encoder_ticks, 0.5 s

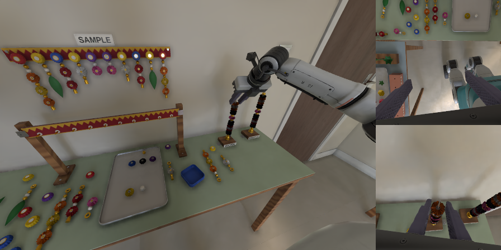R joints 98 75 -78 96 -112 79 -140, 574 -505 270, 60 -22 -77, -34 -94 0, 34. L joints 1 128 44 116 -35 103 -131, 260 267 378, 0 0 -100, 0 -100 0, 128. Torso joints 305. Head -26 33. Camera 150 -38 514, 75 -36 -55, -43 -90 0
3164,2899,1158,3138,777,2941,457,34,2059,3507,2546,3370,1653,3221,553,128,305,1757,2428

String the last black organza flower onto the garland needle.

3165,2906,1160,3151,778,2944,462,41,2060,3507,2546,3370,1653,3221,553,128,305,1759,2428
